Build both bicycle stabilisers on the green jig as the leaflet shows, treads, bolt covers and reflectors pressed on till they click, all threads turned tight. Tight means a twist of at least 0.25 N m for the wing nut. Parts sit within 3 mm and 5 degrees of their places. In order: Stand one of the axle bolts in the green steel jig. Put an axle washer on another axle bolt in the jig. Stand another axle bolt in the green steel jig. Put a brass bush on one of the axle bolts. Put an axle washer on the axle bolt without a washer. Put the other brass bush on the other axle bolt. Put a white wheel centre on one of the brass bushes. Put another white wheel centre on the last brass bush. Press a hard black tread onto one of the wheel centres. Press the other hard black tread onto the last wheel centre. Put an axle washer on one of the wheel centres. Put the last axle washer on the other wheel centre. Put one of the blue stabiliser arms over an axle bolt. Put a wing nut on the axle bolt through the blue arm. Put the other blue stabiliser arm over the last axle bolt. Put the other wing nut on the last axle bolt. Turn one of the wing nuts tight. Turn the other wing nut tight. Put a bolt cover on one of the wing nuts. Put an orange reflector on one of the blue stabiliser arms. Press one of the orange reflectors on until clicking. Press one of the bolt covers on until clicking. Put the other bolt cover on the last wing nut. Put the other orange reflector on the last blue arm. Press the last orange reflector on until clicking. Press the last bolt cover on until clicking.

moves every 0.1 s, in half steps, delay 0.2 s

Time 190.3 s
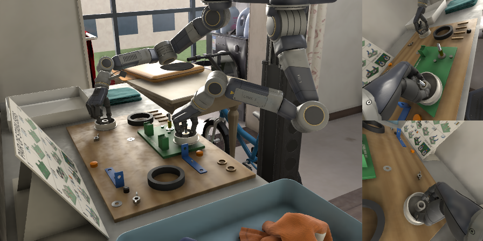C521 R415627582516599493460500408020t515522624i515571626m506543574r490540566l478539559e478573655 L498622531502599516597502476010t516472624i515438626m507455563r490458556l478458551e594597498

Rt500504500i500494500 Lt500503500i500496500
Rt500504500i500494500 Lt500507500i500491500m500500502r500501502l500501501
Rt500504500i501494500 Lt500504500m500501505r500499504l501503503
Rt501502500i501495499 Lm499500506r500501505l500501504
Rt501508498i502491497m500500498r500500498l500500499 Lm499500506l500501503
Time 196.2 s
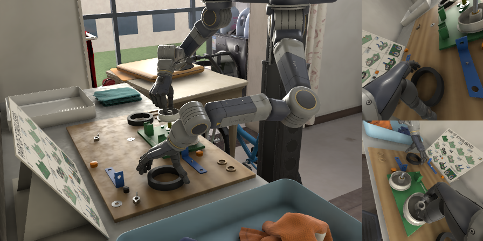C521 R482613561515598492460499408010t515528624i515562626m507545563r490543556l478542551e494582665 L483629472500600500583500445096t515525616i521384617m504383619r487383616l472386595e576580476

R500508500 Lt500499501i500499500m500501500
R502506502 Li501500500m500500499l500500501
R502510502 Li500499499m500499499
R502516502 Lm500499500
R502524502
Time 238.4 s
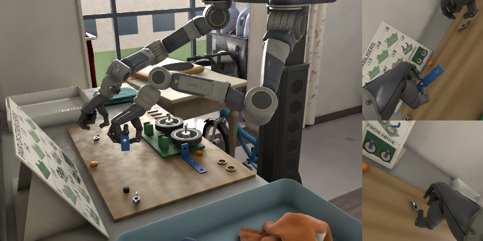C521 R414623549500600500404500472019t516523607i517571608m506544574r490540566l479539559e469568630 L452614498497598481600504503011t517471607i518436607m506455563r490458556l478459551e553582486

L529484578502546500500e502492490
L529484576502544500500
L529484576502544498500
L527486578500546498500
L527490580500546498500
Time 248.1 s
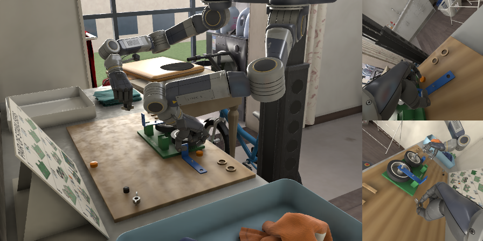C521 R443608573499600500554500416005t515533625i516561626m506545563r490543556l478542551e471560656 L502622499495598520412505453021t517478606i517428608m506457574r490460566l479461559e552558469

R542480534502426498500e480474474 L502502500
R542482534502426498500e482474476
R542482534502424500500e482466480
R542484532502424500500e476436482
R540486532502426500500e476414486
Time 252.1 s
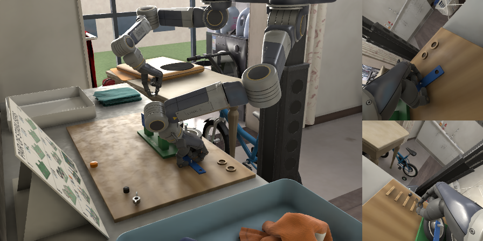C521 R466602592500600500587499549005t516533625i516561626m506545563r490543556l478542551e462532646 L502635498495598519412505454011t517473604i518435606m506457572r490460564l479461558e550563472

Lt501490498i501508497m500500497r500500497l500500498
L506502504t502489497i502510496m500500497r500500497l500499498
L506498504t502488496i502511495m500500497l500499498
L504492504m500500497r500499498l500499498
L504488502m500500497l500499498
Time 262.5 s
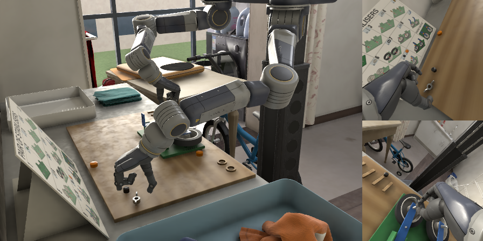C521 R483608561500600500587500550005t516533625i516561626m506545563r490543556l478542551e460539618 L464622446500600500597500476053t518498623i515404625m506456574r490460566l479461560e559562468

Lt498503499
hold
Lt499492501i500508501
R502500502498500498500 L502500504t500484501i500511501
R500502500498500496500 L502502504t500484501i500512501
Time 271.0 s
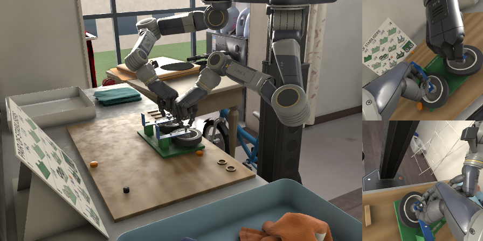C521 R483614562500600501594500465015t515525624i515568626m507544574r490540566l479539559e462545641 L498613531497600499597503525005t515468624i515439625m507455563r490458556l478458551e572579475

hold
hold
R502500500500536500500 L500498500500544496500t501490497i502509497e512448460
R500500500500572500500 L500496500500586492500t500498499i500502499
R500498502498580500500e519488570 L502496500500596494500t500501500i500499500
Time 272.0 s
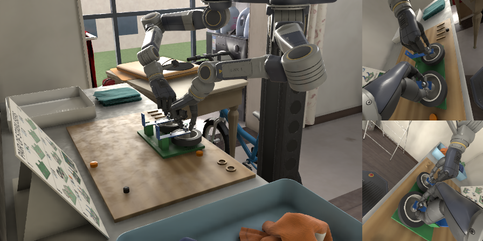C521 R483614562500600501547501412015t515525624i515568626m507544574r490540566l479539559e466541656 L498615531501600499581499441010t516471624i515435626m507455563r490458556l478458551e573549461

R502500502500550500500e498466496 L500498502502560500500i500498499m500502507r500502507l501502505e488538508
R504500500498548498500e508528518 L502498502502560502500t498501500i500499500m500500506r500501504l500500503e496538504
R504500500498552498500t500501501e518576532 L502498502500564502500t497501500m500500506r500500504l500499503e472538514
R502500502500564500500 L500500504498578500500t499496500i501503500r500500503l501501503
R500500502500576502500i499499499 L502500504500590498500t499490498i501509498m500499500r500500501l501501501e424516527
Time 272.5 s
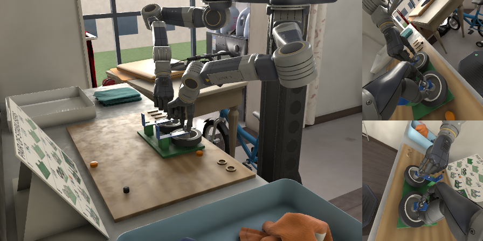C521 R483614562500600500501500400016t514525624i516568626m507544574r490540566l479539559e466532658 L498614530500600500536500407015t516474624i515430625m507457571r490459562l478460556e567546461

R496498500500584502500t502501500i499498499 L502500502500598500500t501485496i502513497m500500497r500500497l501500498
R496498500500586502500 L502500502500604500500t500490497i501510498r500500497e404490541
R498498500500586502500 L502498502500604500500t499496499i500503500m500500497r500500497
R500498502500586502500 L502498502498604500500t499498500i500501500m500500497r500500497l500499498e408472553
R502498504502586502500e515572408 L504500500498604500500t499498500i500501500m500500497l500500498e414466557
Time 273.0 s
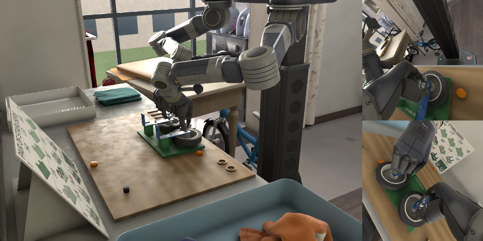C521 R483614562501600500434500425015t515526625i515567625m507544574r490540566l479539559e473563658 L498614531500600500450500413006t517468623i516437624m507457570r490459562l479460556e547550469

R502500504502576502500i499500500 L504498500500592500500t499498500i500501500m500500497r500499498
R502498502502508502500t501501499 L502496500500518500500t499499500i500500501m500499499r500499500e484492512
R500492502502430500500e477440574 L502494500498434500500m499499501r500499501l501501501
R500488502502390500500i500500501e471398612 L502488500498392500500m499500503r500500502l501501502
R504486504500382500500t499499500e475376602 L502486500500384502500r500501503e602528441
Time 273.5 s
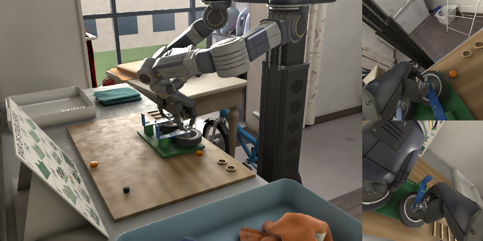C521 R482614562500600500414500448014t516527624i515567625m507544574r490540566l479539559e475574648 L498614531500600500418500442007t516468624i515435625m507456567r490459559l478460554e534545476

R504486504500396500500e477374570 L502486500500398502500t500505501i500498500m500500506r500501505l500501504e596524449
R504490502498414498500e476382534 L502488500502414500500t499507501i499497500r500501505l500501504e582510463
R502492500498422498500e476382506 L500492498502424500500r500501503e568500471
R500492502498430500500e478394486 L500494500500432500500m500500502r500500502e560496478
R498494500498438500500e484430482 L502496500500438500500
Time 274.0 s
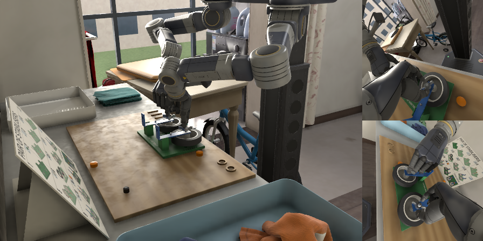C521 R483611562500600501481501402015t515526624i515568626m507544574r490540566l479539559e470548662 L498611531500600500489500401013t515472625i515433626m506456573r490460565l479461559e553548466

R496496500498442500500 L504498500500442500500
R500498500498444500500e500536494 L504500500500444502500
R502498500500438500500e508586496 L502500500500440500500e528472488
R502498502500432498500 L502500502500434500500e524474492
R502498502500428498500 L502500502500430500500e532520500
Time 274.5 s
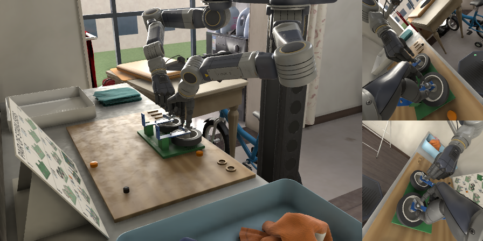C521 R483611562499600501538501408015t515526624i515568626m507544574r490540566l479539559e466536659 L498611530500600500545500411015t515474625i515432626m506457574r490460566l479461559e567546461

R502500500500426500500 L504500502500428500500e544586514
R504500498500424502500 L502498500500422500500e540616530
R504500500500420500500 L500498498500418502500
R502500502500412500500 L498498498498410500500
R500500502500396500500e483490394 L498498500498396500500
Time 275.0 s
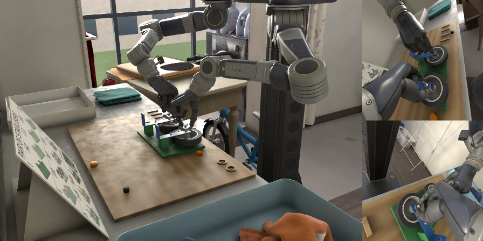C521 R483610561500600500589500454015t515526624i515568626m507544574r490540566l479539559e464547648 L498611531500600501591500459015t515474625i515432626m506457574r490460566l479461559e577558463

R500502502500386502500e487472384 L500500500498384500500
R502504502500382502500e497472386 L502504500498380500500
R502510502500406500500 L504512500498404500500
R502518502 L506522502
R502518502500516502500e500508506 L504522502496516498500
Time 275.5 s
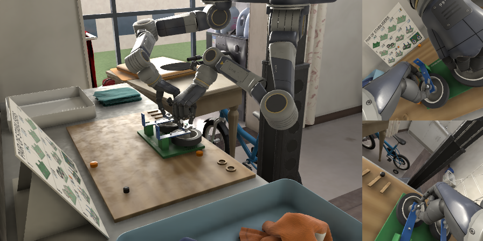C521 R483612562500600500584500555015t515526624i515568626m507544574r490540566l479539559e461544617 L498611530499600501580500560015t515474625i515432626m506457574r490460566l479461559e563587486

R502510502500570502500e496516554 L500512502498572498500
R500502502500606500500e501532596 L500502500500604498500e567416405
R500500502500618500500 L504500502500616498500
R500500502500610500500i500500499e515522610 L504500502500612500500e539378420
R500498502498594500500 L504500502502596500500i501501500
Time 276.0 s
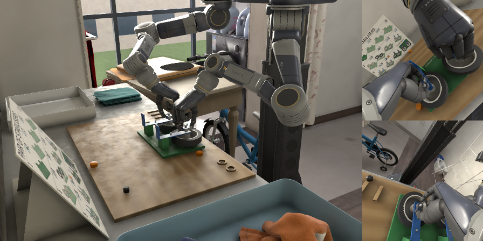C521 R483614562500600500600500505015t514526624i515568626m507544574r490540566l479539559e461548627 L498614530501600500599499512015t516475625i515432626m506457574r490460566l479461559e571578475

R500498502498584500500t502500500e521504582 L502498500502584500500t499499499
R500498502498578500500t503500501 L500498500502578502500
R500498502500572500500 L498498500502572502500t498500499e466428488
R502498502500568500500t502503500i501497500 L498496500502568500500t498500500i500502499
R502498502498568502500t501509498i501491498m500500498r500500498l500501498e512478542 L498496502500568500500e476520508
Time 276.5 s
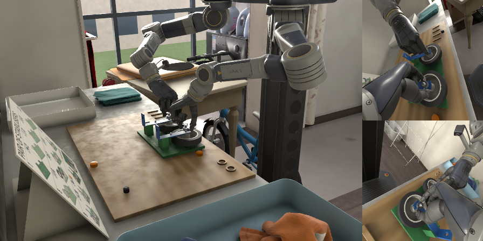C521 R483614562500600501566500425016t514526625i515569625m507544574r490540566l479539559e467550654 L498615530500600499571499429015t516474624i515431626m506457574r490460566l479461559e571545460

R502500502500570502500t501510498i501490498m500500497r500500497l501500497 L500496502500570502500e478550514
R502500502500572500500t501505499i500495499m500500497e522520532 L502498502502574500500
R504500502500576498500t501501500i500498500m500500497r500500497l500500498e542578534 L502498502502576500500t498499500
R502500502500580500500m500500497r500500497l500501498e546594520 L500498504500580500500
R500500502500584502500t501500500i500499500r500501498 L502500504500586500500
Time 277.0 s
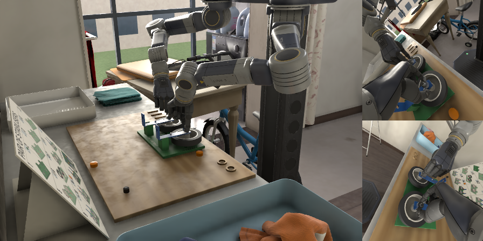C521 R483615562500600501512501401008t514531624i516564625m507544571r490540563l479539557e470549663 L498614530500600500519500402015t515474624i515432625m506457574r490460566l479461559e565551462

R500500502500590502500 L502500502500590500500
R500500502500604502500m500500501r500500501l500500501 L502500500500600500500i500501500e406486545
R498498502500614502500t501500500r500500502 L502500500498612502500e398468555
R498498502500618500500t501497500i499502500m500500502l500499502 L502500502498618502500e400464565
R502500504502596500500r500500502 L502498502500594500500t499498499
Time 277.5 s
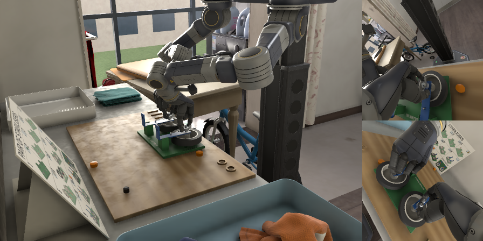C521 R483615562500600500432500426009t514530624i516564625m507544569r490541561l479540555e483576660 L498615531500600500437500422015t515475625i515432625m506457574r490460566l479461559e544550471

R504498504504512502500m499500502e500506482 L502496500500508500500e492494506
R502494502504426502500l500500501 L502492500498424500500e554520460
R502490502502388500500 L502488500498388500500i500499500e588526439
R504488502500382500500t500498501i500502501m500500502r500500502l500500502 L502486500500384500500t501501500e598520441
R504488502500392500500m500500502 L502486500502396500500t501501501e596512451
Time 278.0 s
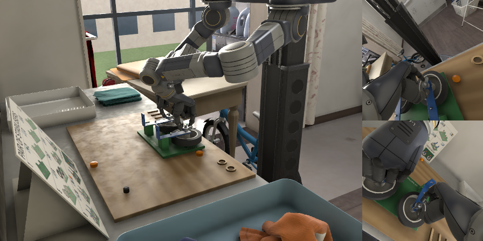C521 R482613562500600501423500436012t515528624i515566625m506544572r490541564l478539557e486585650 L498613531500600499428500430013t514473624i515433625m506457574r490460566l479461559e535547476

R502488502500406498500i500501500m500500502 L502488500502408502500e586508463
R500490500500412498500r500500501e460410512 L502492498500412502500e578498469
R498494500498416498500m500500501e468440492 L502496498500416500500e572492477
R500496498498418498500 L502498500500418500500
R500496498498420500500 L502498502500420500500e546476486
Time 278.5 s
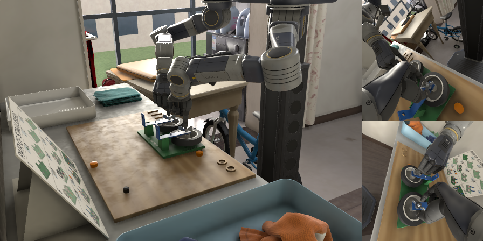C521 R483611562500600502505502400015t515526625i515568625m506544574r490541566l478539559e474557665 L498611530500600499513499401015t515474625i515432625m506457574r490460566l479461559e560549463

R502498500498420500500 L502498502500422500500e534478490
R502498500498422498500 L504500502500424500500e540528500
R502498500500422498500 L504500502500424500500e542576514
R504500500500420500500 L500498500500420502500
R504500500500420502500 L498498498500418502500
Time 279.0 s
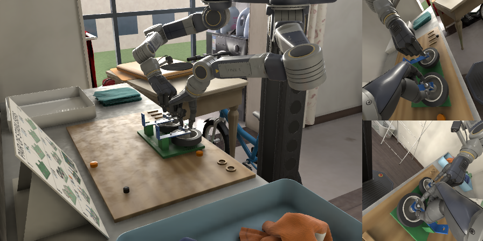C521 R483611562500600500572500430015t515525625i515568625m506543574r490541566l478539559e468553655 L499611531501600500576499435015t515474625i515432625m506457574r490460566l479461559e573548460

R502500502500410500500e477488412 L500500500500410500500
R500500502500396500500e477470394 L500500500498394500500
R502502500500386500500e483462384 L498500500498384500500
R502504500500382502500 L500504500498380500500
R502510502500410500500e503484420 L504514500498408500500
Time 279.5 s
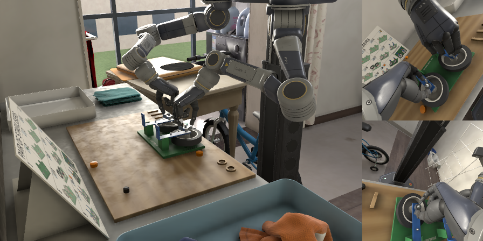C521 R483611562500600500599500511015t515525625i515568625m506543574r490541566l478539559e462550633 L498610531500600501599500517015t515474625i515432625m506457574r490460566l479461559e573573471

R502518504 L506522502e472516532
R502518504500496502500 L504520502496494498500e492494496
R502510502 L502510500
R500502500500502500500
hold
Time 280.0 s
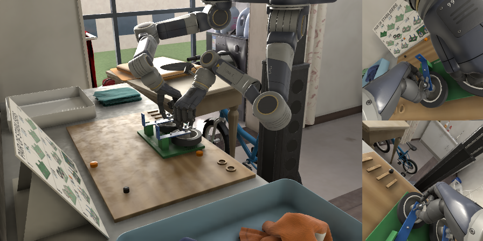C521 R483614562500600500582500558015t515525625i515568625m506543574r490541566l478539559e462547616 L498614530499600500578500563015t515474625i515432625m506457574r490460566l479461559e561586485

hold
R502500502500550500500 L502500502500550500500
R502500502500600502500e499522586 L500500502500600500500e569422409
R502498502500616500500 L504498500500618498500
R502498502500614500500e513520610 L506500502500616498500
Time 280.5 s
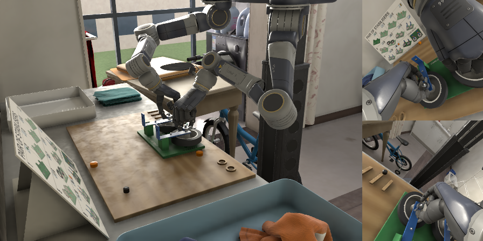C521 R483615562499600500597500524015t514525625i515568625m506543574r490541566l478539559e462550625 L498615531500600500595500531015t516474625i515432625m506457574r490460566l479461559e568578476

R500498502498600500500t502501499 L504500502502600500500
R500498502498584500500e521510582 L502498500502584502500i500501500e496382456
R500498502498574500500t503501499 L502498500502576500500
R500498502498568500500t503501500 L500498500502570500500t498501499i500502500
R502500502500564500500i499499500e518496552 L498498500502564502500
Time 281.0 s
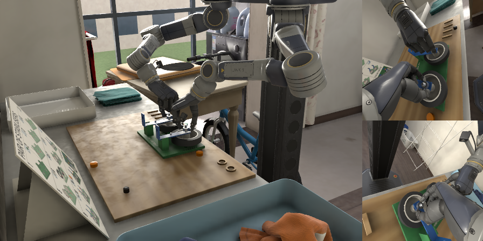C521 R483615562500600501584501445015t514525624i515568625m506543574r490541566l478539559e465553646 L498615531501600499587499451015t516474625i515431625m506457574r490460566l479461559e574553462

R502500502500562500500 L498498500502560502500e482500504
R502498502500564500500 L500498500500562500500t498500500i500502500e494552508
R502500502500570500500e530528540 L502498502500572500500i500502500e484570516
R502500502500578500500i500498500e546566536 L502498502502582500500
R502500502500584500500e548574522 L502498502502586500500t498499500
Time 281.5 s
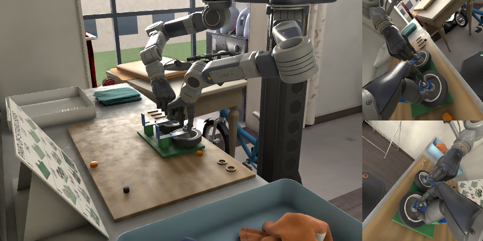C521 R483615562500600501537501407015t515526624i515569626m506543574r490541566l478539559e470552660 L498615531500600499544499410016t516475624i515432626m506457574r490460566l479461559e567544461

R502500502500588500500 L502498502500588500500t498499500
R500500502500590502500t501500501 L502500502498590500500
R500500500502598502500i500497499 L502500500498596500500e406490543
R498500500502610502500 L502500500500608500500t498498500
R498498502500616502500 L502500500500614500500e402476561
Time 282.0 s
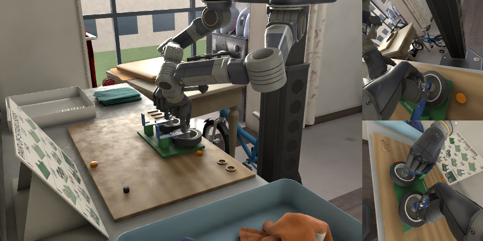C521 R483615562500600500458500409015t515526625i515569626m506543574r490541566l478539559e483572665 L498615531500600500464500407016t515475624i515432626m506457574r490460566l479461559e551551467

R500498502500616502500 L502500500500614500500t499498500
R502498504502562502500t501501499 L502496500498560500500
R504498504504468502500e484480530 L502494502498468500500e520502482
R502492502502404502500i499500500 L502492500498404502500
R504488502502382500500t499500500i500501500 L502488500500384502500t500500499i500499500
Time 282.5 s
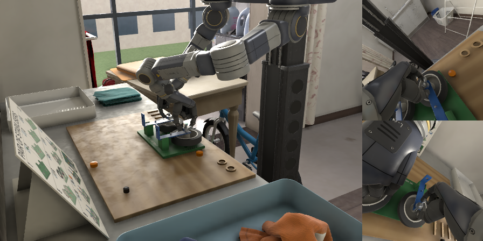C521 R483614562500600499407500463014t516526625i515567625m506543574r490541566l478539559e494593642 L498614531500600500410500457014t514474625i515433626m506457574r490460566l479461559e530546480

R504486502502384498500e447394586 L502486500500386500500t501501500
R502488502500394498500e444390558 L502486498500396500500
R500490500498402498500e448400530 L502490498500404500500
R500492500498408498500e456422504 L502494500502408502500
R498494498498412500500e462448480 L502496500500412502500
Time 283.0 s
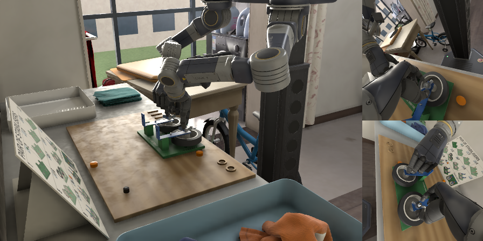C521 R483612562500600501482501402015t515526624i515567625m506544574r490541566l478539559e481570664 L498611531500600499489499401015t514474624i515432626m506457574r490460566l479461559e553550466

R500496498498414500500 L502498500500414500500
R500498498498416498500 L502500500500418500500e544488490
R502498498498418498500 L504500502500422500500e544532502
R502498500500420500500 L502498504502420500500e544578518
R502498500500418500500 L500498500500416500500
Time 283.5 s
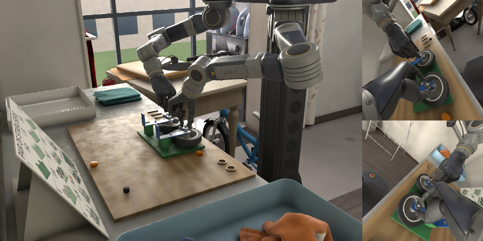C521 R483611562500600500559500419015t515526624i515567625m506544574r490541566l478539559e471558659 L498611530500600499564499423015t514474624i515432626m506457574r490460566l479461559e571547461

R502498500500416500500 L500498498498416500500e512586536
R502500502500408500500 L500500500498408502500
R502500502500394500500e475468396 L500500500498392502500
R502502500500386500500e479458388 L500502500498384500500e429596583
R502506500500384502500 L500504500498380500500
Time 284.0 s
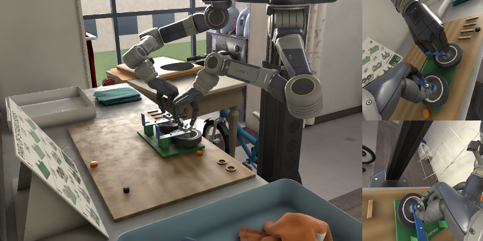C521 R483611562500600500599500489015t515526624i515567625m506544574r490541566l478539559e464555639 L498611531500600500600500495015t515474624i515432626m506457574r490460566l479461559e577570469

R502512502500412500500e501482420 L504512500498408498500
R502518502500462500500 L506524502
R502518502500522502500 L504522500498522498500e520486474
R502510502500576500500 L502510500498576500500e551444424
R502502502500606500500 L502502502498608500500e567412401
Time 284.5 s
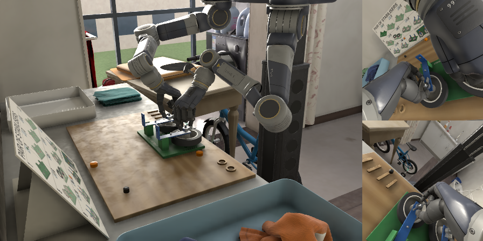C521 R483614562500600500583500556015t515526624i515567625m506544574r490541566l478539559e462549616 L498614531500600501579500561015t515474624i515432626m506457574r490460566l479461559e563589489

R500500502500616500500 L504500502500618498500
R500498502498612500500 L504500502500612498500
R500498502498596500500t502500500 L502500502502596500500e506378438
R500498502498586500500 L502500500502586500500
R500498502500580500500 L500498500502580502500i500501500
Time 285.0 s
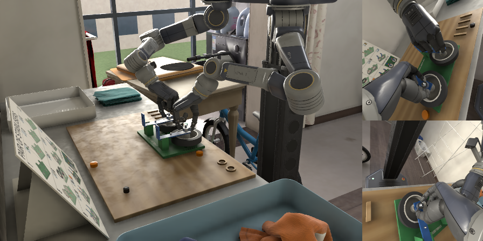C521 R483615562500600500593500464015t514526624i515568625m506544574r490541566l478539559e465557640 L498615531501600499596499470015t516474625i515431626m506456574r490460566l479461559e576566467

R500498502500574500500t503500500 L498498500502572502500e466436488
R502500502498570500500 L498498500500568500500i500502499
R502500502498572502500i499499501 L500498502500572500500t498499499
R502500502500578500500e534522540 L500498502502582500500i500502499e464540516
R502500502500586500500e544544530 L500498502502588500500
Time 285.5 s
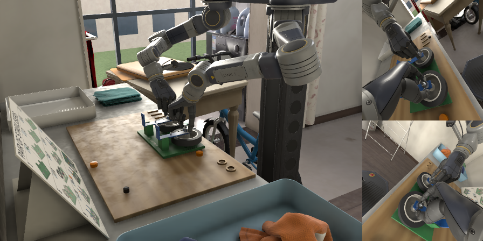C521 R483615562500600500547500412015t515526624i515568625m506544574r490541566l478539559e473561659 L498615530501600499554499416015t516475625i515432625m506456574r490460566l479461559e569545460

R502500502500592500500e550562514 L502498502502592500500
R502500502500594500500i500498499 L502498502500594500500t498499500
R500500502500596502500 L502498502500596502500
R498498502500606502500 L502498502500604500500i500501500e404486547
R500498502502612502500 L502500502498612500500
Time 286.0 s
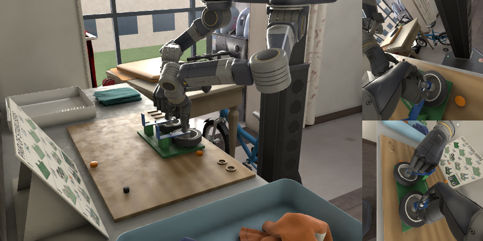C521 R483615562500600500458500409015t516526624i515568626m506543574r490541566l478539559e488579663 L498615531500600500464500407015t515475624i515432625m506456574r490460566l479461559e549551468

R500498502502610502500i500499499 L502498502498610500500i500501501e408476561
R500500502502602502500 L502498500500600500500
R502500504502534500500t500501500 L502496500500532500500e476490518
R504496502502448500500t500502500e478472554 L502494500498448500500
R500492502502402502500 L502492500498402500500t499499500i500500499
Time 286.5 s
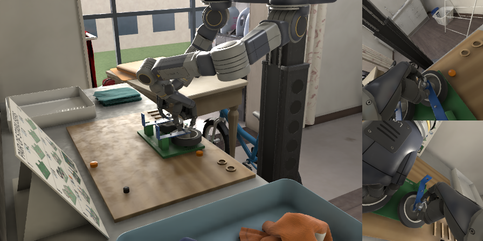C521 R483615561500600499405500470015t516525624i515567625m506544574r490541566l478539559e499596642 L498615531500600501407500464015t515475624i515433626m506457574r490460566l479461559e530547480

R504490502502388500500t499500500i500501501 L502488500500390502500t501500500
R504488502500388498500 L502486500500390502500i500499500
R502486502500394498500 L502488498500396500500
R500488500500400500500 L502490498500400500500e590504465
R500492498498404500500 L502494500500404500500e582494471
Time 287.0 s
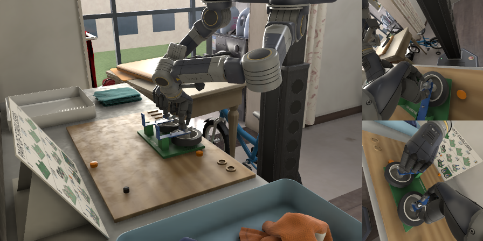C521 R483612562500600501465501406015t515526624i515568626m506544574r490541566l478539559e489581661 L498612531500600499472499404014t514474624i515433625m506456574r490460566l479461559e549551468

R500494498498404498500 L502496500500406500500
R500496498498408498500 L502498500500408502500e558480484
R502496498498414498500 L504500502500414502500e548492490
R502498498498416498500 L504500504502418500500e546550510
R502498500500416500500 L502498502502418500500e542588526
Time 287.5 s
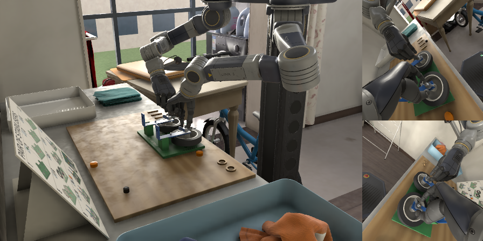C521 R483611562500600501557501418015t515526624i515568626m506544574r490541566l478539559e473562658 L498611530500600499563499422014t515474624i515432626m506456574r490460566l479461559e572549461

R502500500500416500500 L500498498500416500500
R502500500500414500500 L500500498498414500500
R502500500500404500500e471472406 L500500500498402500500
R502500502500390500500e473458394 L500500500498388500500
R502502502500384500500 L500502500498382500500
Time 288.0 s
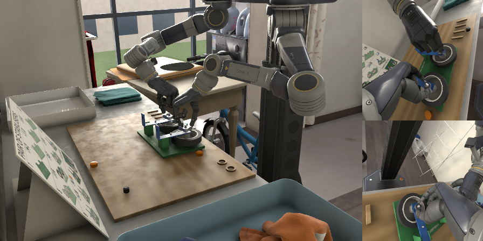C521 R483611562500600500597500477015t515526624i515568626m506544574r490541566l478539559e466559642 L498611531501600500599499483014t515474624i515432626m506456574r490460566l479461559e578568468

R502506500500388500500e493460398 L502506500498386500500
R502514502500430500500e498466436 L504516502496428500500
R500520502500480500500e500484478 L504524502496478498500
R502516502e500496496 L504518500498500498500
hold
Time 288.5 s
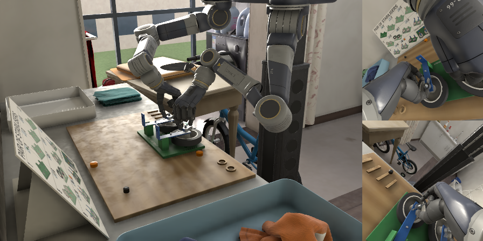C521 R483613562500600500581499558015t515526624i515568626m506544574r490541566l478539559e462549617 L498613531499600500577500563014t515474624i515432626m506456574r490460566l479461559e563589489

hold
L500500502
R500500502500506500500 L500500502500506500500
R500500502500546502500 L500500502500546500500
R502500500500590502500e499520578 L500498500500590500500
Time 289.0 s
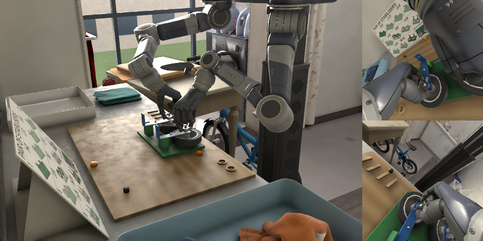C521 R483615562500600500582500557015t515526624i515568626m506544574r490541566l478539559e462548616 L498615530500600500578500562014t515474624i515432626m506456574r490460566l479461559e564589488

R502498502498612500500 L504498500500612500500e567404401
R502498502498616500500 L506500502500616500500
R500498502500604500500e521522602 L504500502500606500500
R500498502500590500500t502501500 L502500502502590500500
R502500502498582500500i499499499e525508576 L502498500502582500500i500501499
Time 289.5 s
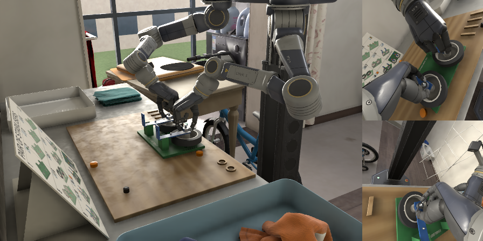C521 R483615562499600501596501473016t514525624i515568626m506544574r490541566l478539559e463553637 L498615531501600499598499480015t516474624i515432626m506456574r490460566l479461559e576571470

R502500502498576500500 L500498500502578500500
R500498502498572500500t502501500 L498498500502572500500t498501500e466452492
R502498502498572500500t503501500 L498498500502570502500
R502500502500576500500i500498500e524504544 L500498502502576502500e472542514
R502500502502580500500e542550536 L500498502502584500500i500501500
